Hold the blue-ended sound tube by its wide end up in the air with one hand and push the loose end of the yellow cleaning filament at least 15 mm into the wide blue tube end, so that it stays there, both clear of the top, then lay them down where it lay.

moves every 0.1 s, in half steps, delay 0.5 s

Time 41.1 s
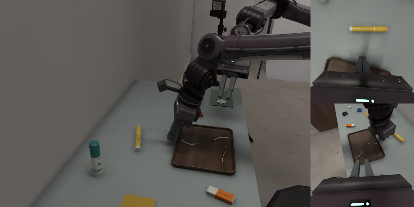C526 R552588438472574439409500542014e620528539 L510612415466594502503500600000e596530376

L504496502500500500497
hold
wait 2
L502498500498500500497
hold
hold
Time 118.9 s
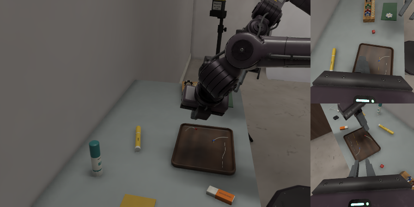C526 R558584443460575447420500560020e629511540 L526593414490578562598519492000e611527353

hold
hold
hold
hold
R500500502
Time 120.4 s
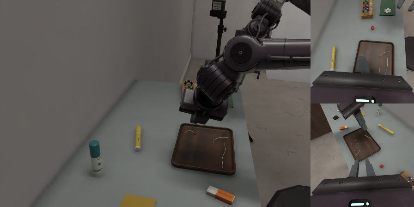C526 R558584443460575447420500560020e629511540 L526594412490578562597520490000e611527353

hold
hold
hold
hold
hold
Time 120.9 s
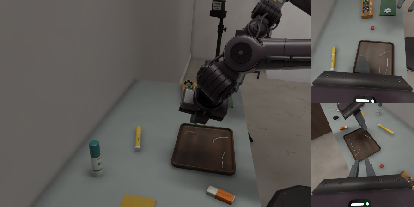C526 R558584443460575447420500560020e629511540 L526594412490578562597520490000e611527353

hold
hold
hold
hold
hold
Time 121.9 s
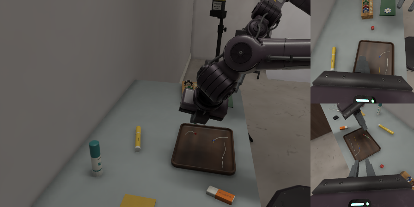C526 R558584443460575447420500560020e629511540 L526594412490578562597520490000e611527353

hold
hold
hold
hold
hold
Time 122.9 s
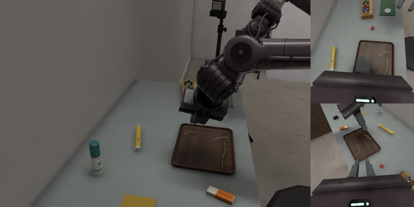C526 R558584443460575447420500560020e629511540 L526594412490578562597520490000e611527353

hold
hold
L505496507498506504500
L506496515497510508500
L504496520497514512500
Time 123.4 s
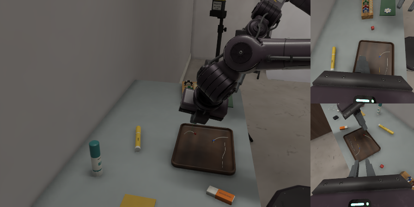C526 R558584443460575447420500560020e629511540 L526594412490578562597520490000e611527353

L505496522498518514500
L504500518498520514500
L501506510498520516500
L498510498498516514500
L497512488499512510500
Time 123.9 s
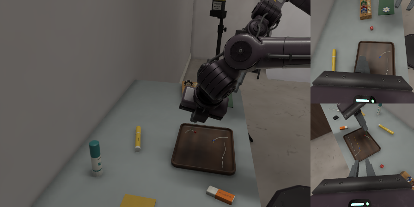C526 R558584443460575447420500560020e629511540 L526594414490578561595526483000e611526354

L498512484499508506500
L498512484
L496512484500500500500
L498514484
L498516486
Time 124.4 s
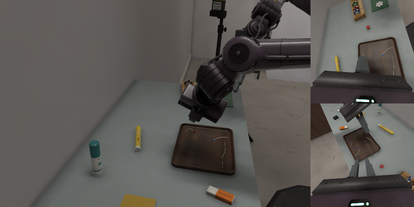C526 R558584443460575447420500560020e629511540 L526596415490578562587537467000e610526354

L500516486
L500516486
L500516486
L503516488
L507516489
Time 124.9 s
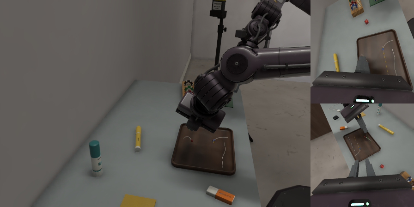C526 R558584443460575447420500560020e629511540 L524600411490578562586537466000e609528355

L509516491
L511516493
L513516492
L513514492
L509510495
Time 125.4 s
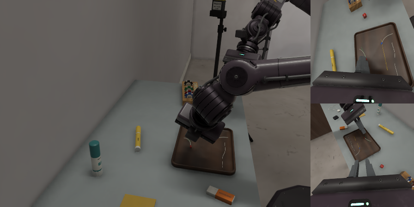C526 R558584443460575447420500560020e629511540 L524605407490578562586537466000e609530354

L508508497
hold
hold
hold
hold
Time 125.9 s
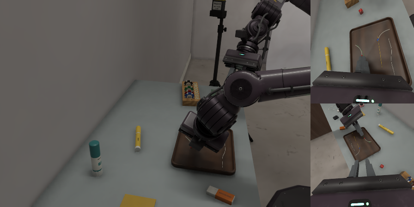C526 R558584443460575447420500560020e629511540 L526610404490578562586537466000e611532352

hold
hold
L502496500
hold
hold
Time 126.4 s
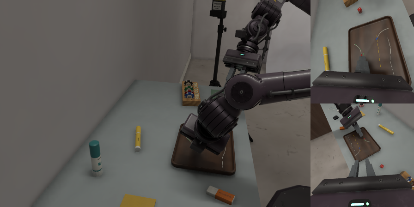C526 R558584443460575447420500560020e629511540 L527611404490578562586537466000e611532351

hold
L502502500
L500506496
L495504495
L491502495
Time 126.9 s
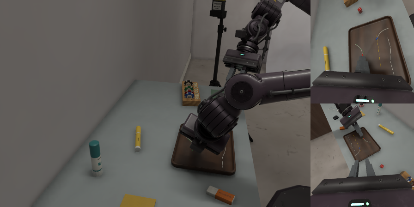C526 R558584443460575447420500560020e629511540 L527610404490578562586537466000e611532351

L488500497
L488498499
L488496499
L488496499
L492498499
L496498498
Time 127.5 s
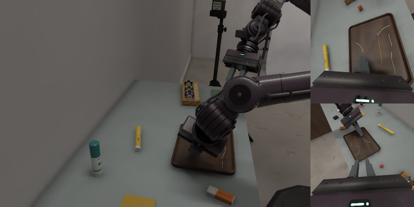C526 R558584443460575447420500560020e629511540 L524612402490578562586537466000e609533353

L498498500
hold
hold
hold
R502498502500498500510 L504498502500500500513
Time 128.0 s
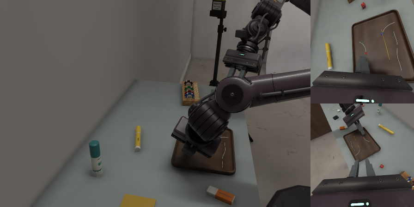C526 R558584443460575447420500560020e629511540 L521612402491578562586537466000e607533356

hold
hold
hold
hold
hold
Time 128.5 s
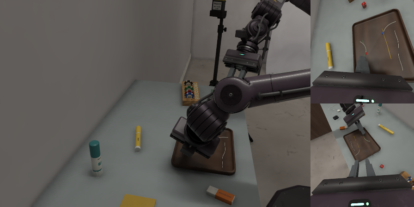C526 R558584443460575447420500560020e629511540 L521612402490578562586537466000e606533356

L502494500
L502484500
L502470502
L504450502
R502500498 L504432498498498500500
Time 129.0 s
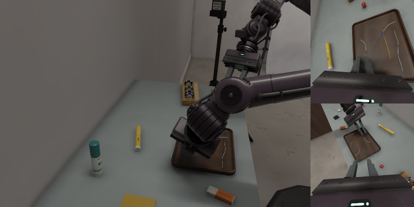C526 R558584443460575446420500560030e629511540 L521612402491578562586537466013e606533356

R489506479498504502500 L510430487490492499500
R475516457498506502500 L519438474483484496500
R464528438496506502500e462524432 L527454456481482496500
R455534425495506505500 L534472446481482496500e526484481
R452542421497508504500 L534484446481484496500e520500480
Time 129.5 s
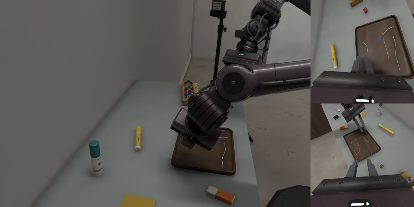C526 R558584443460575446420500560030e629511540 L521602401490578561587537467013e608528355

R457546427497508504500 L531490454483486496500e514504484
R471552445495506505500 L524492469487490495500e509502491
R484554466497504504500 L516492482492494497500e502502498
R492542483 L509496493
R499524492 L504498500
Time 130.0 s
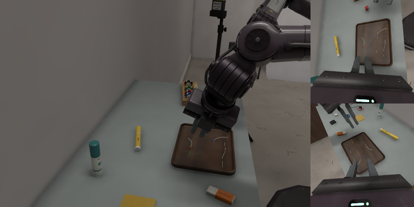C526 R547592425456572447423500564030e619518522 L527591389484588545592530475013e617521350

R502510500
hold
hold
hold
R509498507498516502497 L502498502500500500497
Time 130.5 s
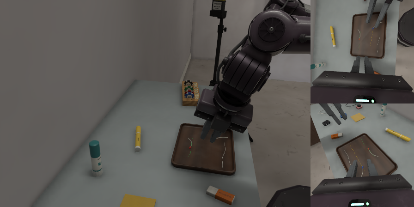C526 R542605415452570447425500567030e615528511 L531590384483591539594526478013e619522347

R515500510497534504500 L502498502500500500496
R518500512497540506500
R520500514497544506500 L506498503
R520502516497546506497 L510500519492498499500
R520504516497546506497 L517500538483498496500
R516508514497542506500 L525502559477500491500
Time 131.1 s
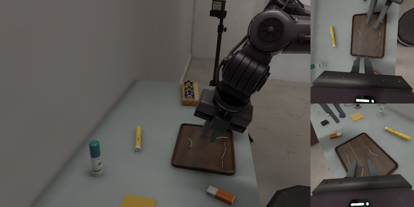C526 R543605416447569451432500573030e615528512 L531590384484591539594526478013e619522348

R514514512497534506497 L528504569473500489500
R509518507498520504500 L531508573471498489500
R506520503500506500497 L531512571471498489500
R502516504e494526501 L527528561469500490500
R502514502500500500497e495528505 L522544548471500489500
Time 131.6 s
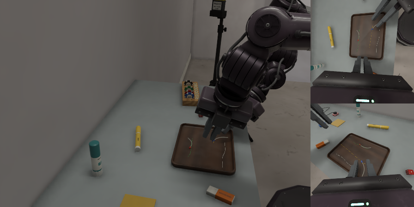C526 R548607420426563477471500596024e615531504 L534591391487595528595520477008e616519351

R502512502e498516500 L512550529481498492500
R502508500e500508498 L505548511489498495500
Re498508496 L504536500
L504520500
hold
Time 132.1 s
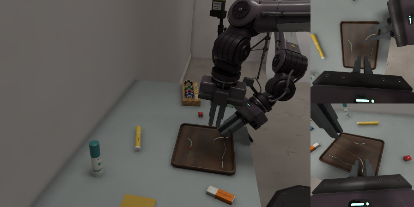C526 R549611421423562484479500598015e614537501 L540596408496600502596505474008e606513370

R502500502500500500497
L502498502
hold
hold
hold
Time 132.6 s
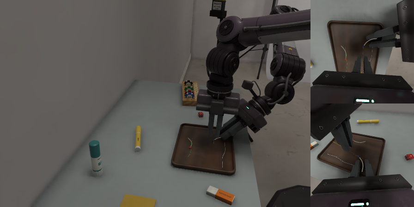C526 R549613421423562484479500598015e614538501 L541606410499600495597500475008e602516374

hold
R502500502500500500497
hold
R502500502500500500497
hold
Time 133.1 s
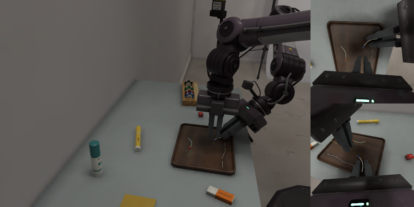C526 R549613421423562484479500598012e614538501 L541606410499600495597500475008e602516374

hold
hold
hold
R502500502500500500496
hold
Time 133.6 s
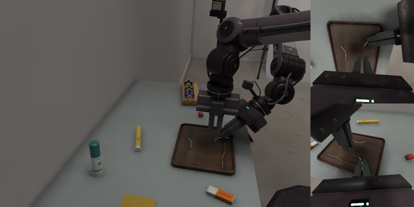C526 R549613421423562484479500598002e614538501 L541606410499600495597500475008e602516374

hold
R502500502500500500509 L508514501504486500500
L512532499508472499500
L508536497508476499500
L504528500504486500500
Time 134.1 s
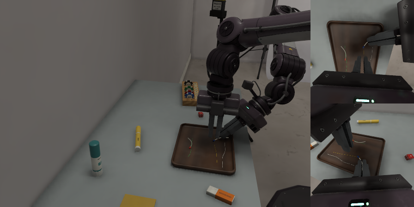C526 R549613421423562484479500598002e614538501 L541606410499600495597500475008e602516374

L504518502502494500500
L502510504
L502504502
hold
hold
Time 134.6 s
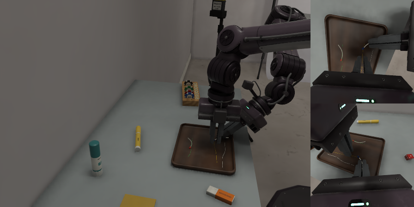C526 R549613421423562484479500598001e614538501 L542613409500600500600500490008e602521370

hold
hold
hold
L502498502500500500497
hold
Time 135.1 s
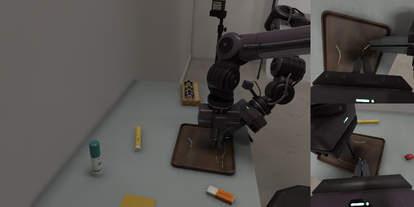C526 R549613421423562484479500598002e614538501 L543615409500600500600500491008e602522370

hold
hold
L502498500
hold
hold
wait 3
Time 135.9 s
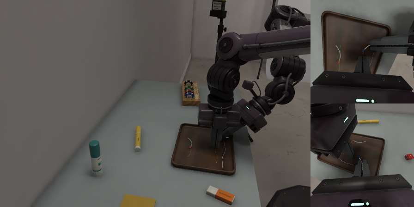C526 R549613421423562484479500598002e614538501 L543615409500600500600500491001e602522370

hold
L502498500
L502496496
L501496492
L499498488
L499498488
L501498488
L501498488
L499498490
L499498494
L502498496
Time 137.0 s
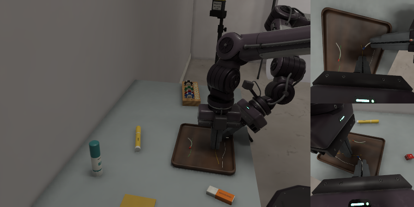C526 R549613421423562484479500598002e614538501 L542615407500600500600500491001e602522368

L502498498
hold
hold
hold
hold
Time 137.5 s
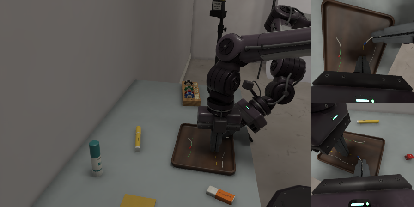C526 R549613421423562484479500598002e614538501 L541615404500600500600500491001e603522367

hold
hold
hold
hold
hold
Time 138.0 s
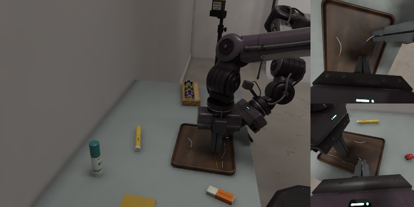C526 R549613421423562484479500598002e614538501 L541615404500600500600500491001e603522367

hold
hold
hold
hold
R502500502500500500512
hold
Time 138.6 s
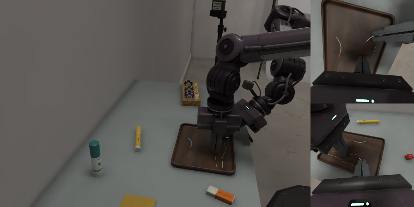C526 R549613421423562484479500598002e614538501 L541615404500600500600500491001e603522367

hold
hold
hold
hold
R502496502 L502494500
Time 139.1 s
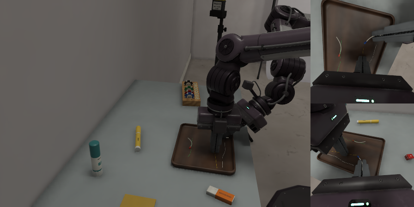C526 R549613421423562484479500598002e614538501 L541615404500600500600500491001e603522367

R502492502 L502486498
R502484500500496498500 L500476496502496502500
R502478500502488496500 L500466496506492501500
R498478498503478496500 L497460494512488499500
R495482495503470494500 L493460491518480500500
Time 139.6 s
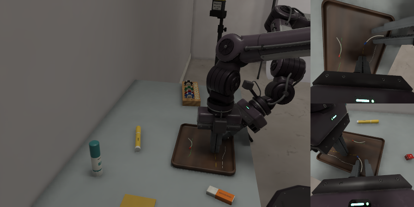C526 R549613421423562484479500598014e614538501 L541615404500600500600500491001e603522367

R491488491505464491500 L490464487522476499500
R487494490505462491500 L490468483524474499500
R487498490505462491500 L488470481524474499500
R487498490505460489500 L483472480524474499500
R487498490505464489500 L484476482524476499500
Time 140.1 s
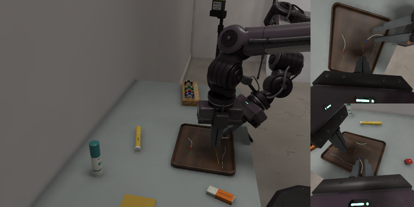C526 R548609421428565476467499594014e614533507 L540607402500600508600500499001e606521363

R489500491503470494500 L486482482522478499500
R495500493502478496500 L488486483516482500500
R498498496 L493490489510488501500
R498498500 L498492496506494501500
hold
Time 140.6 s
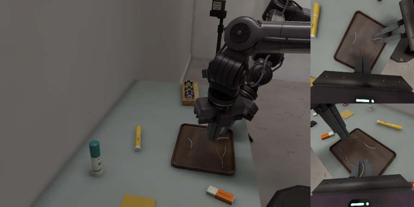C526 R544608417447572456436499576014e614532510 L536599397496595530597497524001e611524354

R502500502500500500500
hold
hold
hold
hold
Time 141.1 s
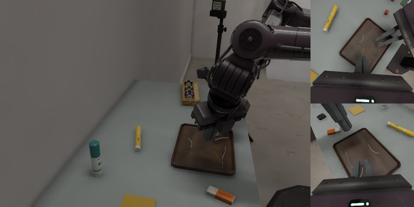C526 R542609416455574451426500568014e614533510 L533596393492591540594493535001e613527350

hold
hold
hold
hold
hold
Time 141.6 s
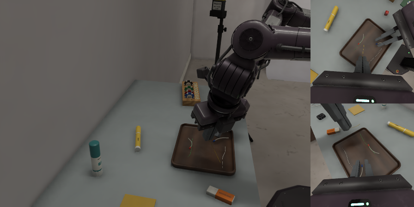C526 R542609415455575451426500568014e614533509 L533596394492591540594493535001e613527350

hold
hold
hold
hold
hold
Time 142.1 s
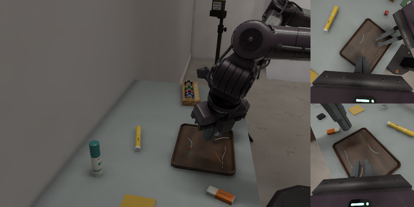C526 R542609415455575451426500568014e614533509 L533596394492591540594493535001e613527350

hold
hold
hold
hold
hold
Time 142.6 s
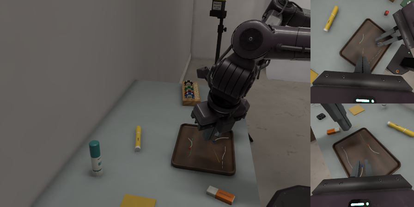C526 R542609415455575451426500568014e614533509 L533596394492591540594493535001e613527350

hold
hold
hold
hold
hold
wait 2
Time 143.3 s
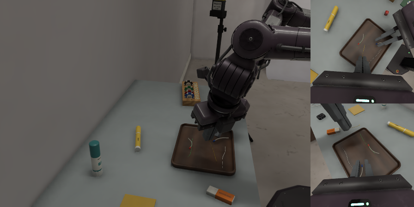C526 R542609415455575451426500568014e614533509 L533596394492591540594493535000e613527350

hold
hold
hold
hold
hold
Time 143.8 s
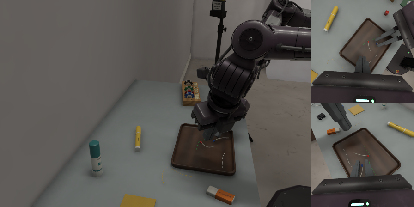C526 R542609415455575451426500568014e614533509 L533596394492591540594493535000e613527350

hold
hold
hold
hold
hold
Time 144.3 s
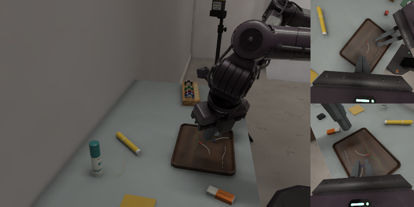C526 R542609415455575451426500568014e614533509 L533596394492591540594493535000e613527350

hold
hold
hold
hold
hold
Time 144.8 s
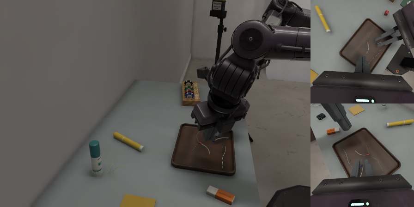C526 R542609415455575451426500568014e614533509 L533596394492591540594493535000e613527350

hold
hold
hold
hold
hold
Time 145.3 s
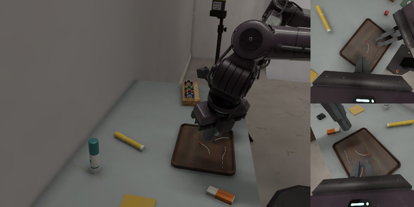C526 R542609415455575451426500568014e614533509 L533596394492591540594493535000e613527350

hold
hold
hold
hold
hold
